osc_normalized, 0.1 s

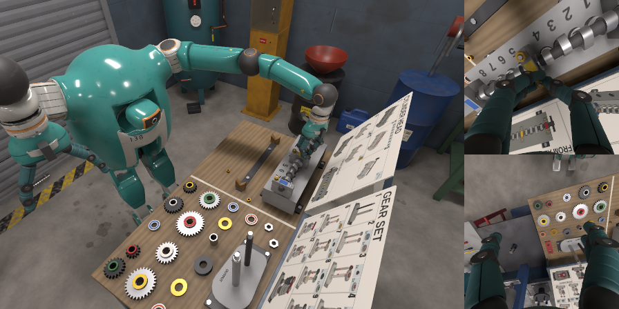R 418 -319 1205, 0 0 -100, 0 100 0, 126, tips 0 -75 146, 12 74 147, -12 74 147. L 634 351 975, 0 -2 -100, 38 92 -2, 0, tips 0 9 144, 12 -2 144, -12 -14 147. Base. Camera 901 -341 1629, -49 53 -70, 73 69 1

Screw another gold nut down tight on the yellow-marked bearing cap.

[0.000, 0.000, 0.000, 0.000, 0.000, 0.000, -1.00, 0.000, 0.000, 0.000, 0.000, 0.000, 0.000, 0.000, 0.000, 0.000, 0.006, 0.008, -0.001, 0.006, -0.010, -0.324, 1.00, 0.000, 0.000, 0.000, 0.000, 0.000, 0.000, 0.000, 0.000, 0.000, 0.000, 0.000, 0.000]
